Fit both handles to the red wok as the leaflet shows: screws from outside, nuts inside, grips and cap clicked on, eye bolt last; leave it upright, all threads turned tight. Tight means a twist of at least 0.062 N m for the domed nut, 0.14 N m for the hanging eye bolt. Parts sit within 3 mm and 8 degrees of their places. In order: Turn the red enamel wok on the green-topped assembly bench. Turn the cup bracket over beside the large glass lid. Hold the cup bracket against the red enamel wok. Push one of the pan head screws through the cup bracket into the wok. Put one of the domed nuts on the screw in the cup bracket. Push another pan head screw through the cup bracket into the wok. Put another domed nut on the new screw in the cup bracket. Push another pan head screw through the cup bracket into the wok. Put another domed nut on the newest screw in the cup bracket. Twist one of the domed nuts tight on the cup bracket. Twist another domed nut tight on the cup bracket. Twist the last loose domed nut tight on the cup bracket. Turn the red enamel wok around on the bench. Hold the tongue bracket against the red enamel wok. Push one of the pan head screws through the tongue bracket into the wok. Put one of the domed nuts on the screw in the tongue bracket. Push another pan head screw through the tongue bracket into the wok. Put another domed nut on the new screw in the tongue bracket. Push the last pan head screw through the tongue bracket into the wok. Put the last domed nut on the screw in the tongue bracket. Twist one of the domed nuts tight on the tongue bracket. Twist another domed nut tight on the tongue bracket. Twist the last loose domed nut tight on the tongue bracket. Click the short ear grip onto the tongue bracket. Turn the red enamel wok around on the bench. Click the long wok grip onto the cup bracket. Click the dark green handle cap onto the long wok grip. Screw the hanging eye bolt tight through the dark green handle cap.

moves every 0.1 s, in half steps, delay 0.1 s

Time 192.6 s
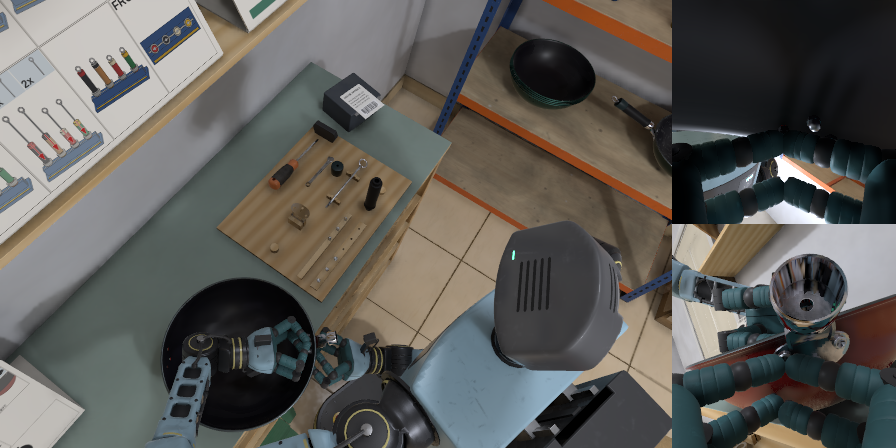C561 R506754309405468496486532594000t519493609i519509609m481504610r481492617e628740304 L508745312597519512485518597000t519505608i519494609m481494609r481506609e460688244

L504504476637562499500
L502508478637566499500
L500512480636568503500
L499514484636568507500e496502526
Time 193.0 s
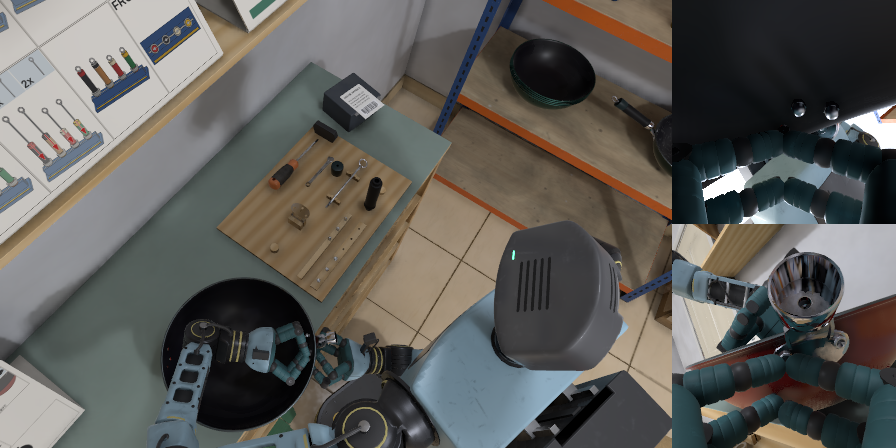C561 R506754309405468496486532594000t519493608i519509609m481504610r481492617e628740304 L508746309598518494513453587000t519505608i519494609m481494609r481506609e460692250

L497518488636568509500
L497520490638566511500i500505497m500505496r500495497
L496522496639562513500m500504497r500496497
L496522500640558511500
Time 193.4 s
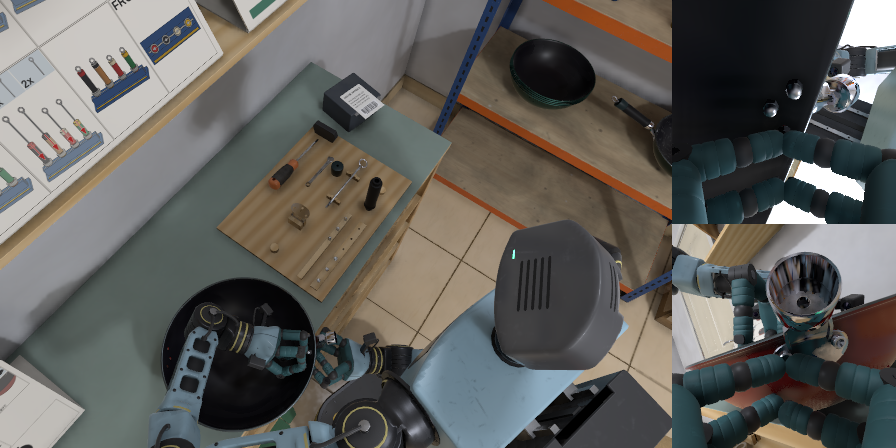C561 R506755309405468496486532594000t519493608i519509609m481504610r481492617e627740304 L507749306590537478540409512000t519505608i519494609m481494609r481506609e459692252

Rm500497498r500502500 L498520504640556509500
L497518508634552507500
Rr500502500 L500514506598538504500
Rr500502500 L502508504
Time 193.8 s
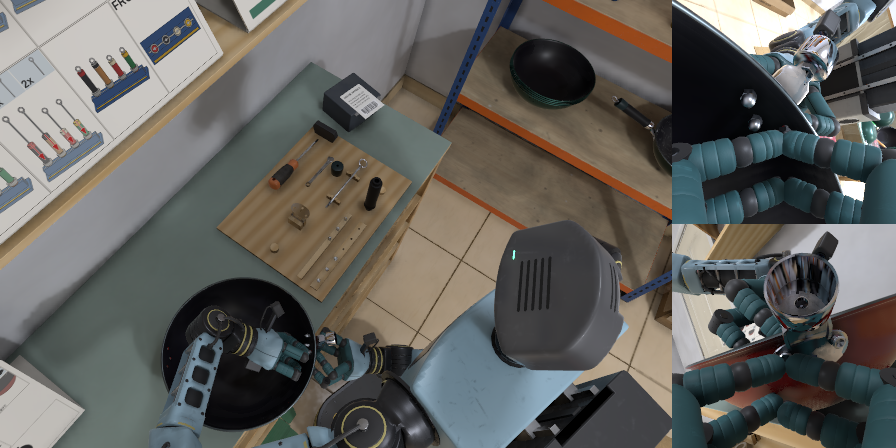C561 R506755309405468496486532594000t519493609i519509609m481503609r481492618e627740304 L505752307583553486537427443000t519505608i519494609m481494609r481506609e460690246

Rr500502500
Rr500502500 L504502500506504500500
Rm500497498
Ri500497498r500502500
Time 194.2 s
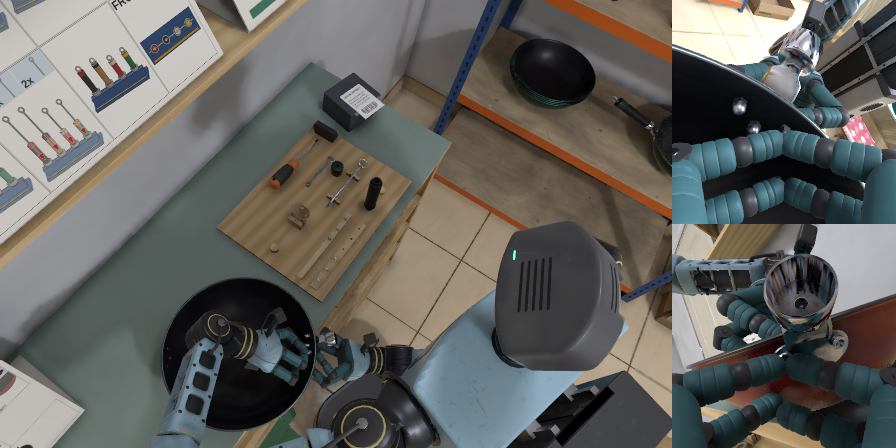C561 R506755309405468496486532594000t519493609i519509609m481503609r481492619e627740304 L505753308582557492531443424000t519505608i519494609m481494609r481506609e461690243

Rr500501500
L504502498498500502500
Lt500498499i500504498
Lt500501500i500500499m500500498r500500499
